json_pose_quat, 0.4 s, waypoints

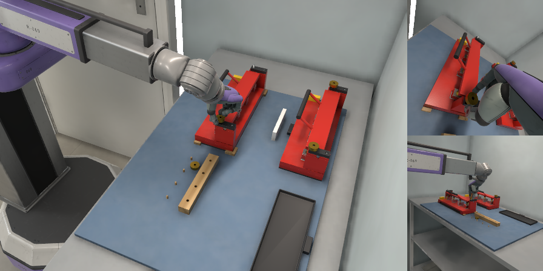R 709 96 131, 0 1 -100, 22 98 1, 11, tips 15 27 122, 15 70 123, 7 37 87, -9 32 79, -18 32 71. Base. Camera 1026 -629 820, -33 64 -69, 89 46 0
{"arm": {"position": [0.709, 0.096, 0.131], "rotation": [0.000, -0.109, -0.994, -0.003], "gripper": 0.011, "thumb": [0.015, 0.027, 0.122], "index": [0.015, 0.070, 0.123], "middle": [0.007, 0.037, 0.087], "ring": [-0.009, 0.032, 0.079], "little": [-0.018, 0.032, 0.071]}, "base": [0.000, 0.000, 0.000]}

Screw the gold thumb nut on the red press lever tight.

{"arm": {"position": [0.709, 0.096, 0.130], "rotation": [0.001, -0.317, -0.949, -0.002], "gripper": 0.001, "thumb": [0.018, 0.050, 0.113], "index": [0.019, 0.046, 0.117], "middle": [0.007, 0.035, 0.083], "ring": [-0.009, 0.031, 0.075], "little": [-0.017, 0.032, 0.068]}}
